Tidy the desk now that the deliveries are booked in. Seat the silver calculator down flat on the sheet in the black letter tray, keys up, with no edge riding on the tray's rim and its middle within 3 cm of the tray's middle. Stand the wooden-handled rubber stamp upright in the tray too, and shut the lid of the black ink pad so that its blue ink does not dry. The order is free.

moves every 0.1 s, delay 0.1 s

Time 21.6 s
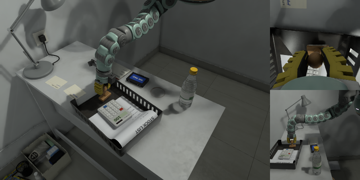C545 R459655412483599501553508585027e496599441

hold
hold
hold
R501501500500500500525
hold
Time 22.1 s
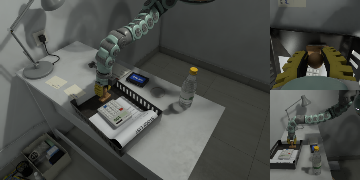C545 R459657412483598501553509584027e496599441

hold
hold
hold
hold
hold
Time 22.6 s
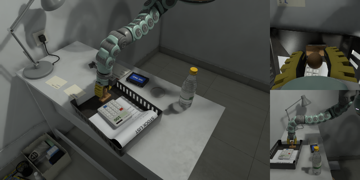C545 R459658412483598501553509584047e496600441

hold
R500495500
R499487500
R499477500500500500509
R499471500
